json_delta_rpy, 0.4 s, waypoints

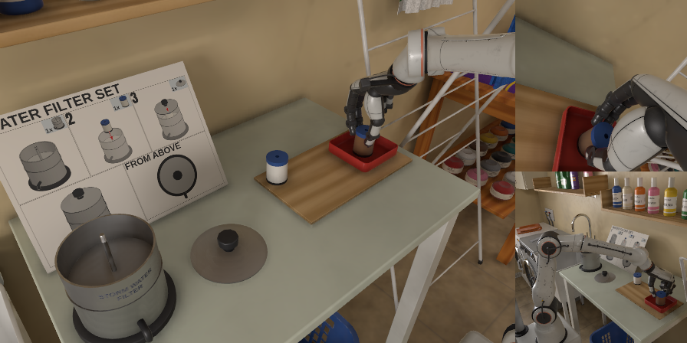R 607 -282 73, 0 -1 -100, 91 -40 0, 38, tips 21 36 176, 33 91 178, 9 100 178, -14 61 80, -31 59 72. Camera 119 478 630, 60 -51 -62, -65 -76 -1

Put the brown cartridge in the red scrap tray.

{"arm": {"position": {"x": 1.6, "y": 8.0, "z": 34.7}, "rotation": {"roll": 0.2, "pitch": 0.1, "yaw": 0.4}, "grip": 0.40, "thumb": {"thumb_x": -0.2, "thumb_y": -9.0, "thumb_z": 0.0}, "index": {"index_x": 0.0, "index_y": 13.0, "index_z": 0.9}, "middle": {"middle_x": 0.0, "middle_y": 9.9, "middle_z": 0.1}, "ring": {"ring_x": 0.0, "ring_y": 0.0, "ring_z": 4.0}, "little": {"little_x": 1.0, "little_y": -2.0, "little_z": 5.0}}}
